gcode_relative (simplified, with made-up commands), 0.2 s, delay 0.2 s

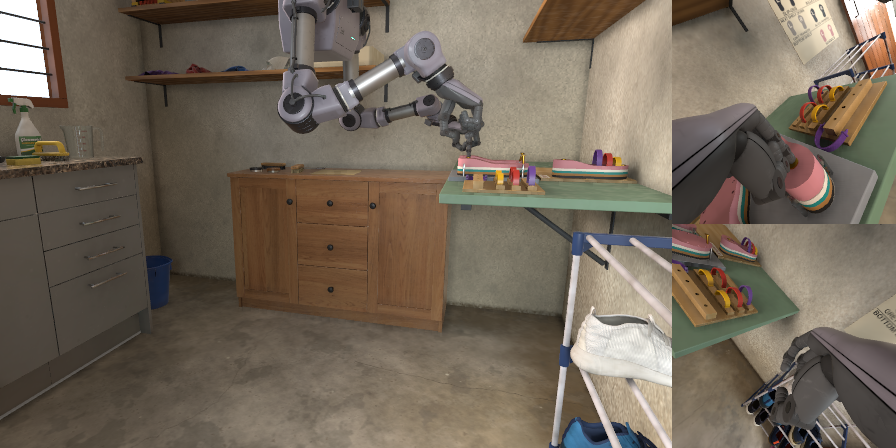R 440 -301 1016, 0 0 -100, 94 34 0, 12, tips 15 27 108, 23 65 110, 5 44 74, -11 40 66, -27 38 59. L 462 251 951, 27 -23 -93, -81 47 -35, 0, tips 21 -44 80, 20 -45 124, 5 -44 74, -11 -40 67, -27 -38 60. Base. Camera 461 -1401 1049, -28 94 -22, 96 29 0

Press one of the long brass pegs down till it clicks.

T1 G91 G1 X0.0 Y0.0 Z0.0 A0.0 B0.0 C0.0 S12.4
T2 G91 G1 X-1.5 Y-2.2 Z-0.8
T2 M100 (index) 0.0 -1.3 0.2
